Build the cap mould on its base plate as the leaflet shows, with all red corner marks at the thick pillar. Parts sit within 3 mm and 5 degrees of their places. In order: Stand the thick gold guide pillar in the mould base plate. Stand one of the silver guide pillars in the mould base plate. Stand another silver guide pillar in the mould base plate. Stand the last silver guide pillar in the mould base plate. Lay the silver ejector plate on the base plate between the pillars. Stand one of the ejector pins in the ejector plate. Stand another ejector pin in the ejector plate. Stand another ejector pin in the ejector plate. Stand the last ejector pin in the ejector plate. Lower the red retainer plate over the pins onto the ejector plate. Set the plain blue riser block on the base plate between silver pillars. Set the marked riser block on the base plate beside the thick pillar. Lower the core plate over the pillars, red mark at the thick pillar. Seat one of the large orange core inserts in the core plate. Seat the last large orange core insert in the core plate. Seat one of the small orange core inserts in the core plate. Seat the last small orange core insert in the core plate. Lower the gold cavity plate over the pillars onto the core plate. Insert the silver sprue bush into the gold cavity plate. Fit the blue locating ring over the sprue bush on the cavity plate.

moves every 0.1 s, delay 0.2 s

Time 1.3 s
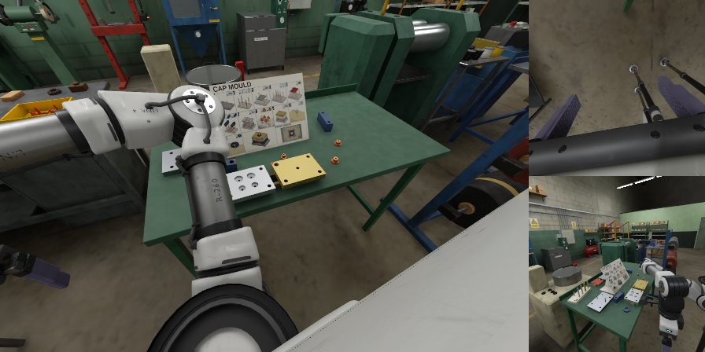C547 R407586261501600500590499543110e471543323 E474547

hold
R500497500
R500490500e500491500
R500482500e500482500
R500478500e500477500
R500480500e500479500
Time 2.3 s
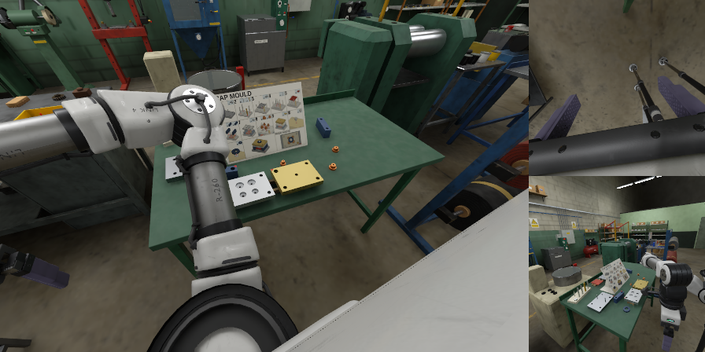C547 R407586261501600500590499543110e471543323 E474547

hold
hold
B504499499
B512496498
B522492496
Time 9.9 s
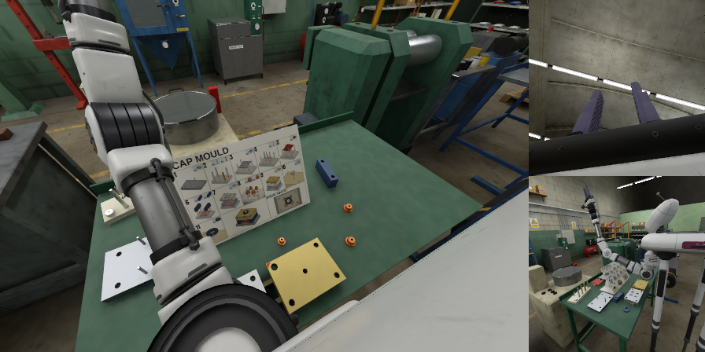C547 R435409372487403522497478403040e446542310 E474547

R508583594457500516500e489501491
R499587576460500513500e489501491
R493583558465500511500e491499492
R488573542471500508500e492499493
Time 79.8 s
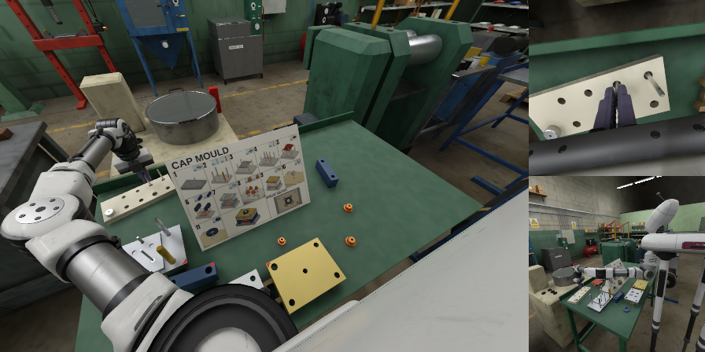C547 R389635372501600501585499552005e415569285 E474547

R506481486
R510486476e489483471
R515492464
R520496456
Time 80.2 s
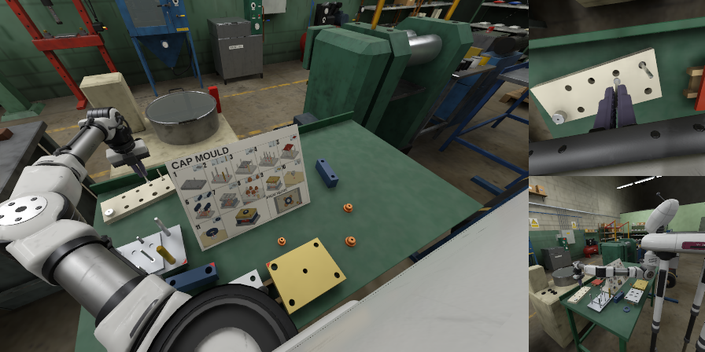C547 R391627368500600501586499552005e412564278 E474547

R522499452499500499500
R522500451e492488450
R522500450
R523500450
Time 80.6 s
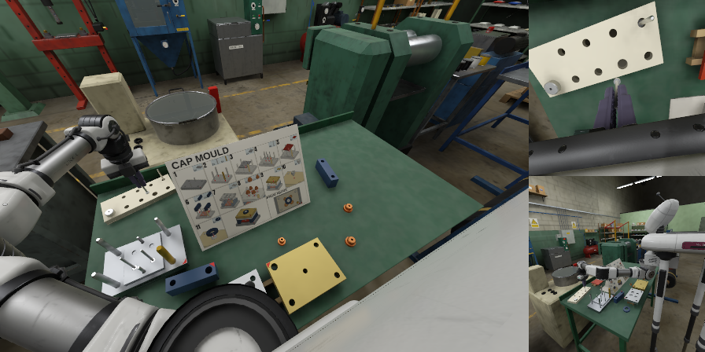C547 R400625347500600501586499552005e407559257 E474547

R523500450e500492452
R522501451e503491453
R522500451499500500500e506491454
R522500453e508493456
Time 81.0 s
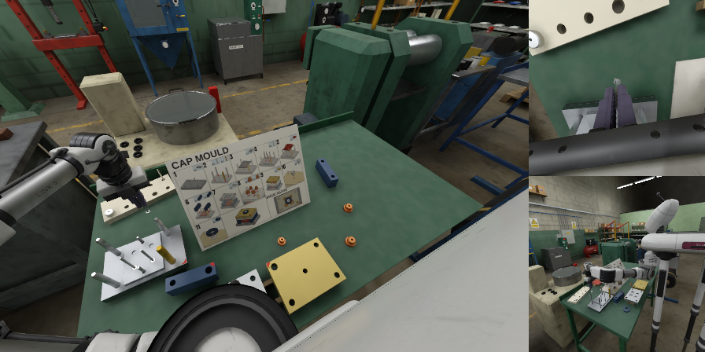C547 R408625329500600501586500552005e406555236 E474547

R519500459e509494462
R514500468
R508500482
hold
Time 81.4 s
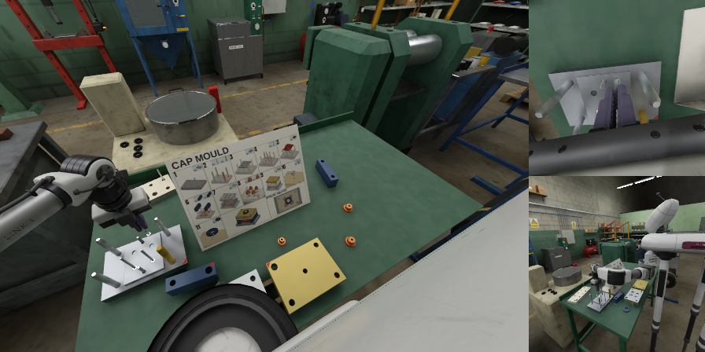C547 R416625311499600500586500552005e410552220 E474547

hold
hold
R500505499
R500509499
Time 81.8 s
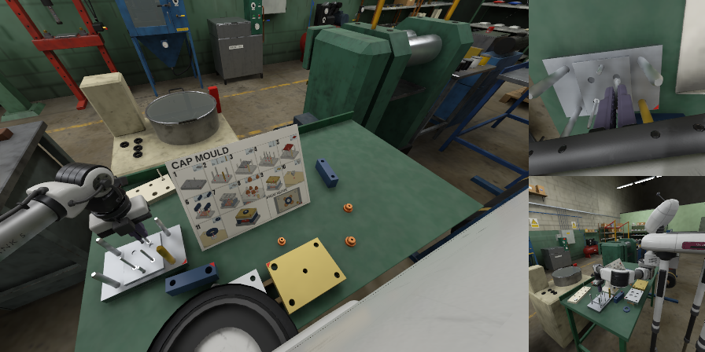C547 R417625308500600500586500552005e410552219 E474547

R500511499
R499510500
R500509500
R500508500
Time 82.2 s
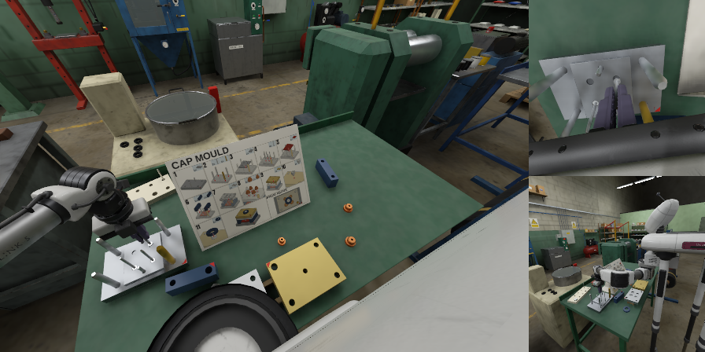C547 R417629307500600500586500552005e409554219 E474547

R500505500
hold
hold
R500503500500500500513
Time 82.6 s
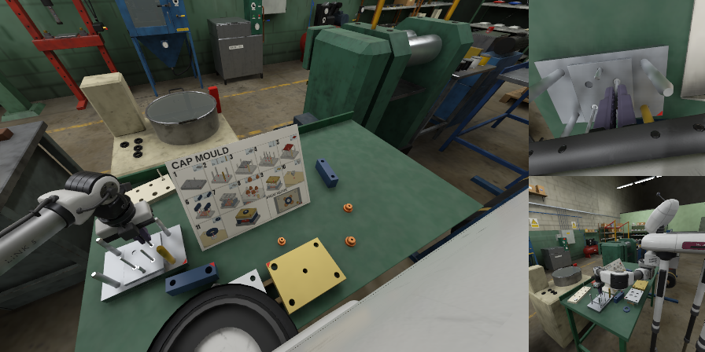C547 R417631307500600500586500552005e409555219 E474547

hold
hold
hold
hold
hold
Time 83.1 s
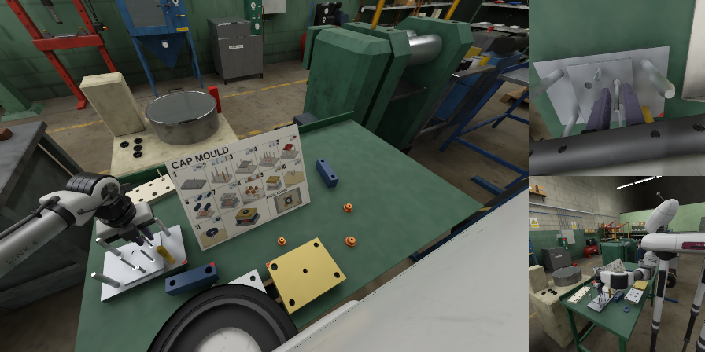C547 R417631307500600500586500552018e409556219 E474547

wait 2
R500486500
R500473500500500500510e505483498
R500465500
R500465501
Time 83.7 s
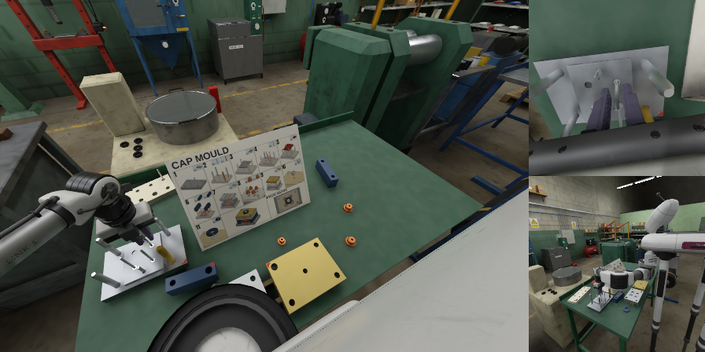C547 R417628307500600500586500552018e410553218 E474547

R498471505
R496480512
R494489524
R491496535e492500535
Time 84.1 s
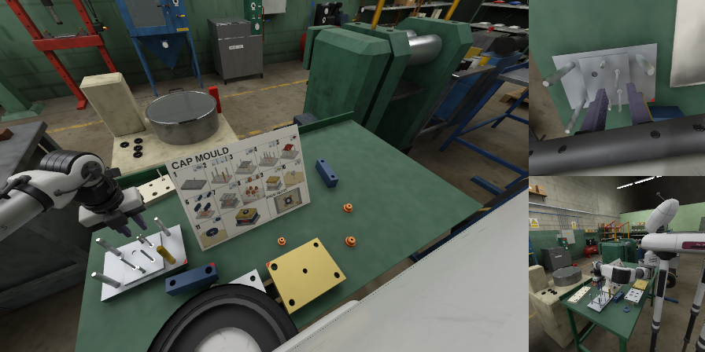C547 R416615309500600500586500552028e411548220 E474547

R489503544e491503544
R487507550e492506549
R486510552e494510551
R486510552e497511551
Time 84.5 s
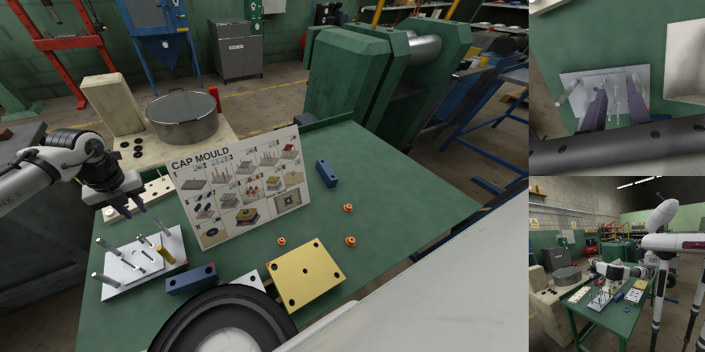C547 R412614327500600500586500552028e408549237 E474547

R486509552e500512550
R486509553e504511551
R486510553501500500500e507513551
R486509552e510515551
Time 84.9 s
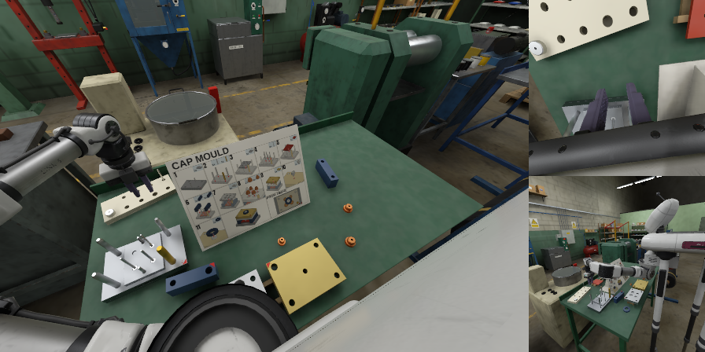C547 R407618346501600499586500552028e408554259 E474547

R486509551e514515553
R486508550
R488508544
R491506534
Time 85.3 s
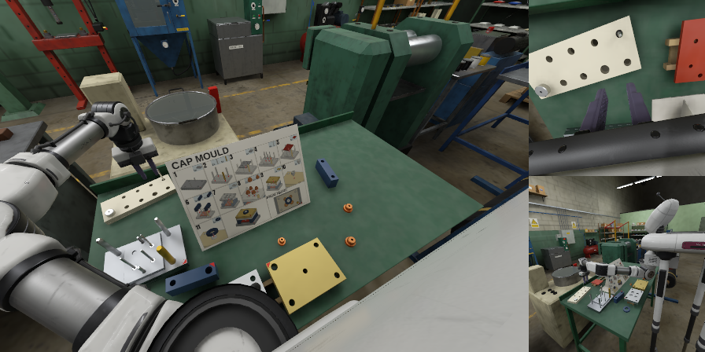C547 R401622370501600500586499552028e414560281 E474547

R494504519
hold
hold
hold
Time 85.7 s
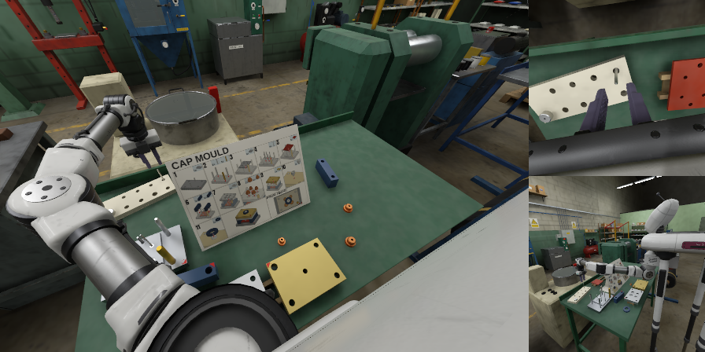C547 R399624379501600500586499552028e419564292 E474547

R500508500
R500517500
R500523499e498509498
R500523500e499509499
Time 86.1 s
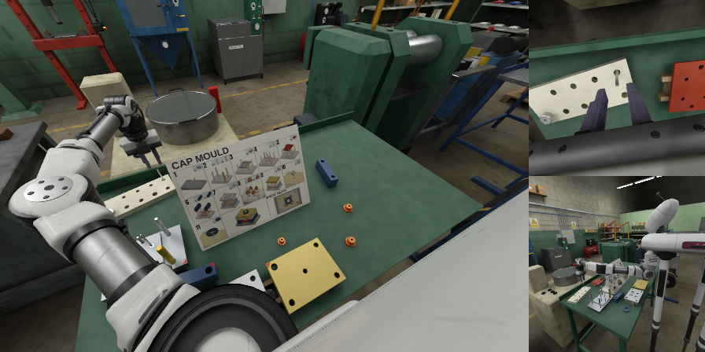C547 R399627379501600500586499552028e419566291 E474547

R500523500e499510500
R500522500500500500472e500509500
R499514500e500505499
R500507500e500504499
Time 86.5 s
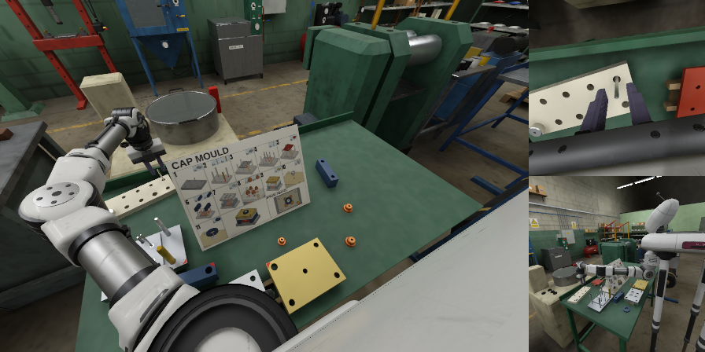C547 R399636379501600500586499552028e419570291 E474547

hold
hold
hold
hold
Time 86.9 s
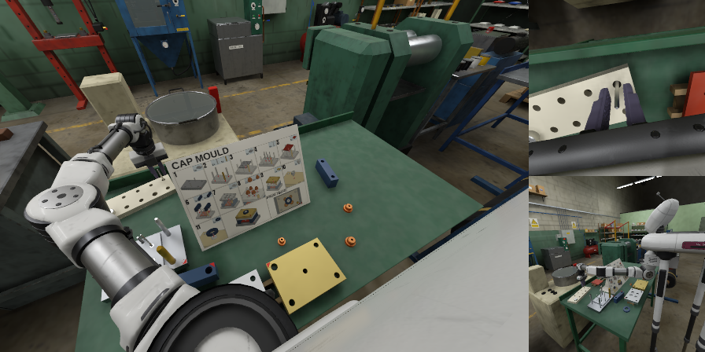C547 R399638379501600500585499552006e419570291 E474547

hold
hold
R500490500
R500480500
R500475498
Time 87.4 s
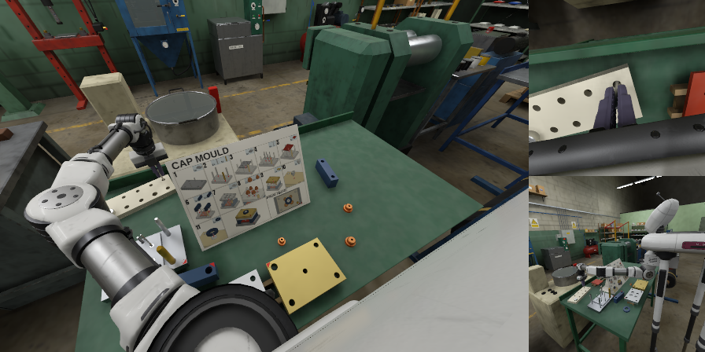C547 R399637379501600500586499552005e419570291 E474547

R501477493
R502480483
R503484472e486482468
R504488459
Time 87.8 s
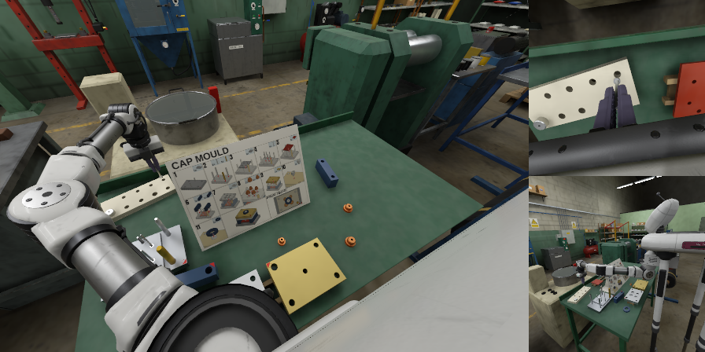C547 R399627376500600500586499552005e417565287 E474547

R505492450
R505495446
R506496446e488488446
R506496445e492487447
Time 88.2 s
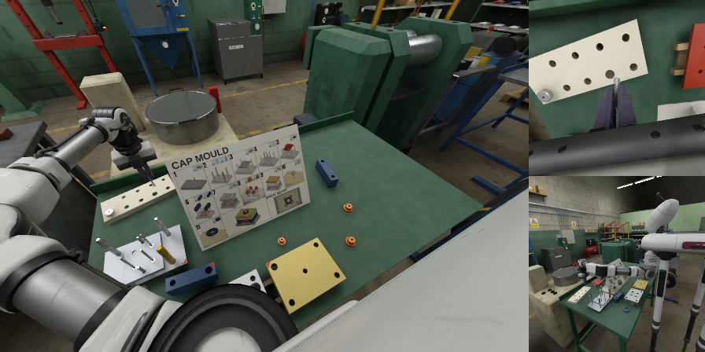C547 R401623357500600501586500552005e409559267 E474547

R506496445e496487447
R506496445
R506496445
R506496445
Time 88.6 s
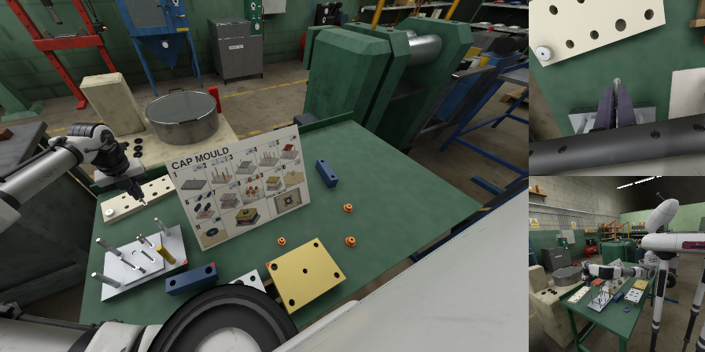C547 R404622331500600501586500552005e406554244 E474547

R506498446e509492450
R505502449499500499500
R505506455
R503511468499500500500
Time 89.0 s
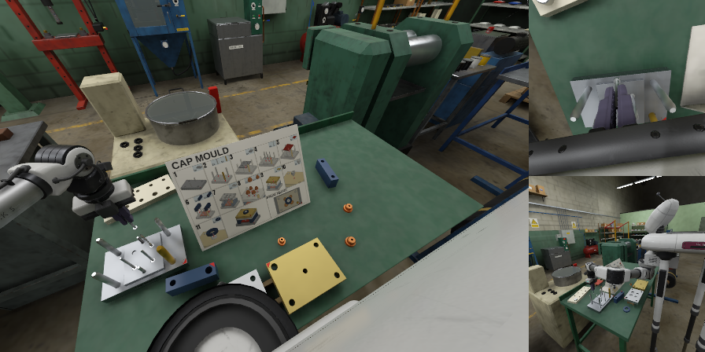C547 R405621312500600501586500552005e409551222 E474547

R502513482
R501509492
hold
hold
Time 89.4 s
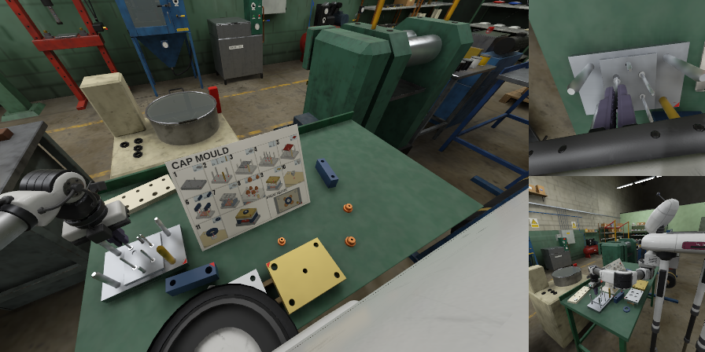C547 R406625302500600500586500552005e411553213 E474547

hold
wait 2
R499505500
R499510500
R500511500e499502501
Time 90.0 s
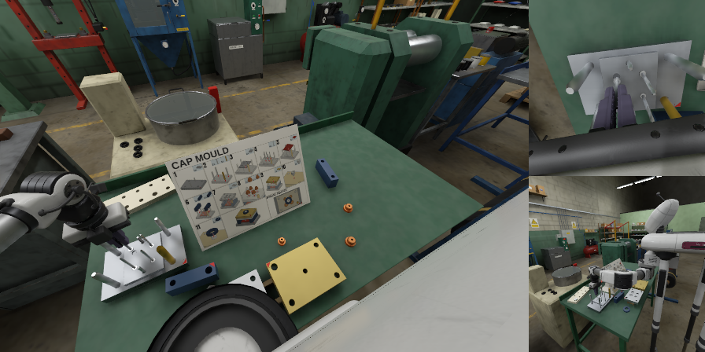C547 R406626302500600500586500552005e411553213 E474547

R500510499
R500509499
R500508500
R500505500
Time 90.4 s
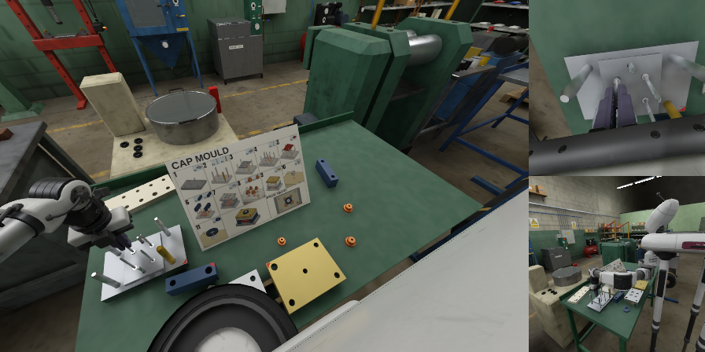C547 R406630302500600500586500552005e411555214 E474547

hold
hold
R500502500500500500513
hold
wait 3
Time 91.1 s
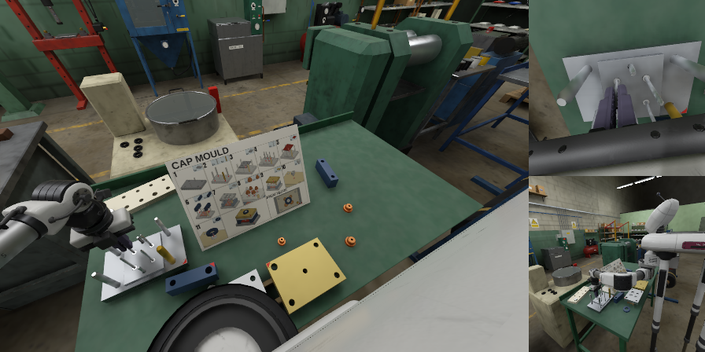C547 R406631302500600500586500552005e411555214 E474547

hold
hold
hold
R500487500
R500473500500500500540
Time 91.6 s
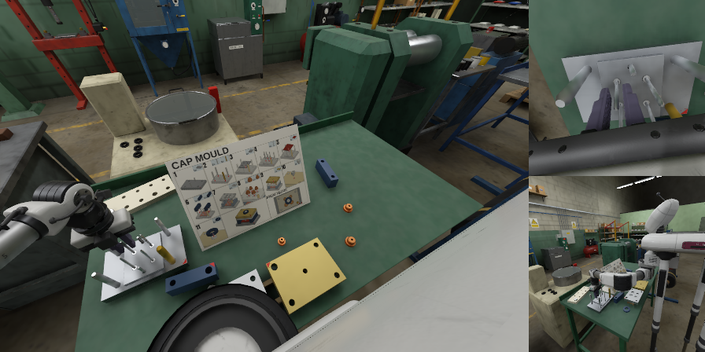C547 R406631302500600500586500552018e411556214 E474547

R500464500500500500540e506481498
R500463502500500500540e506481500
R499468507500500500540e503485506
R498476515500501500540e499490514
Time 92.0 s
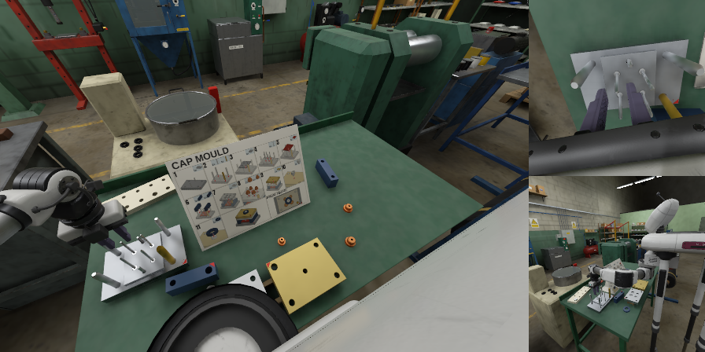C547 R406618302500600500586500552042e413549213 E474547

R496483529500501500540e493494529
R495488541500501500540e490497540
R494493550500501500540e489500549
R494497553500502500535e491503553
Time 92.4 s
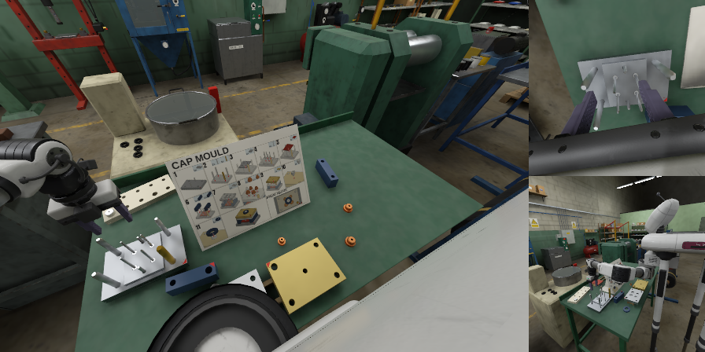C547 R405610313500600500586500551075e411546224 E474547

R494499555e494504554
R494499555500502501500e498505554
R497500555501502501500e500508554
R502503555e504507553
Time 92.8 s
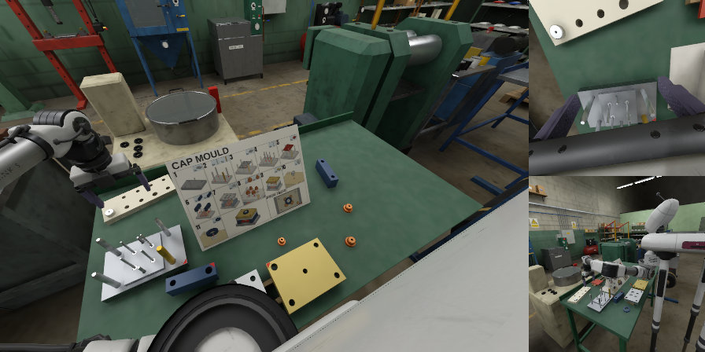C547 R403609336500600499587500549110e408548246 E474547

R510508553501502500500
R518512550
R526516544500502501500
R533519539500502501500e511509537
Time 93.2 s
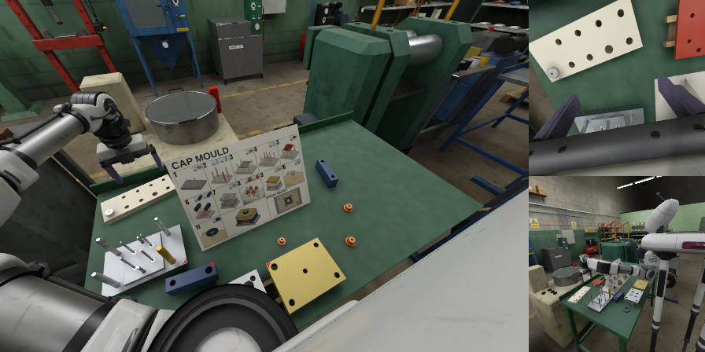C547 R407612358501600500589500546110e411552268 E474547

R539522533501502501500e511508532
R541523529501502500500e511509529
R542524527e511513528
R541525526500502500500e513512528
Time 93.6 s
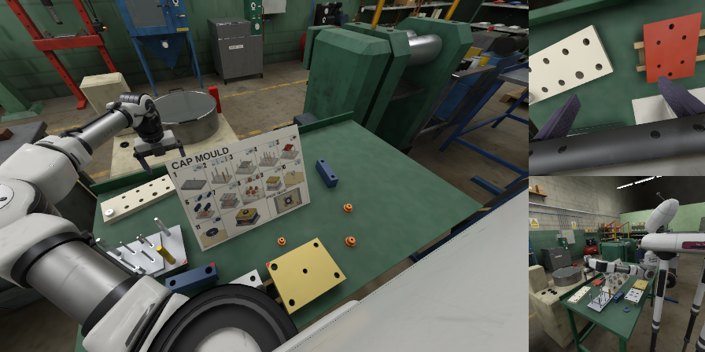C547 R422620372500600500590500544110e416556282 E474547

R539528524
R535530521501501500500
R524528515501501500500
R513523508
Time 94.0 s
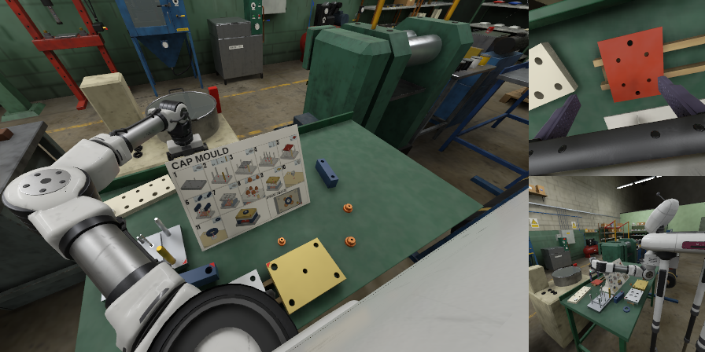C547 R438632382500600500591500542110e421562294 E474547

R505514503
hold
hold
hold
